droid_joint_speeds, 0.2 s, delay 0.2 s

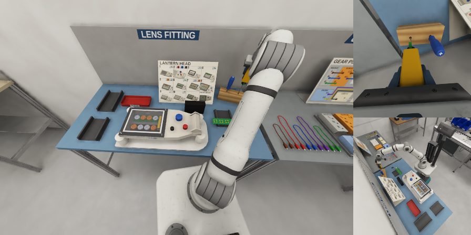R joints 38 36 68 4 52 -10, 643 -431 223, 35 -19 -92, 49 87 0, 42. Torso joints 480. Base. Head -8 51. Camera 0 139 641, 62 -9 -78, -14 -99 0

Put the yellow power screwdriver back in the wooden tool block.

[0.00, 0.08, 0.17, 0.02, -0.25, -0.02, 0.71, 0.000, 0.000, 0.000, 0.00, 0.00, 0.00]
